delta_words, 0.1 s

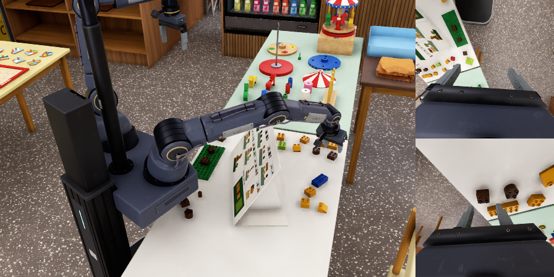R 472 1062 1389, 26 91 31, -76 0 65, 51. L -166 661 1594, 0 100 0, -72 0 69, 110. Base. Camera 1118, -3 58 81, 100 5 0

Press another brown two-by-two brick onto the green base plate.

R right 0 tipaway 0 L right 0 tipaway 0 B500500500
